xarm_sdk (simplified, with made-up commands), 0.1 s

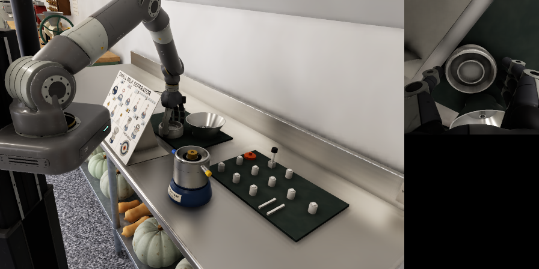R 263 603 50, 0 1 -100, 13 99 1, 128, tips 0 -77 176, 30 74 179, 0 75 178, -30 74 178. Base. Camera 489 -637 620, -6 90 -44, 99 9 6
arm.set_servo_cartesian([262.9, 603.0, 50.4, 179.2, -0.2, 172.3])
arm.set_gripper_position(717)
arm.move_thumb(0.0, -76.7, 175.8)
arm.move_index(30.3, 74.3, 178.5)
arm.move_middle(0.0, 75.0, 177.9)
arm.move_ring(-30.3, 74.4, 177.8)
base.move(0.0, 0.0, 0.0)

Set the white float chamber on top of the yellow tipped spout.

arm.set_servo_cartesian([262.5, 602.7, 44.2, 179.2, -0.2, 172.1])
arm.set_gripper_position(720)
arm.move_index(30.3, 74.7, 178.5)
arm.move_middle(0.0, 75.1, 177.8)
arm.move_ring(-30.3, 75.2, 178.4)
base.move(-0.1, 0.0, 0.0)
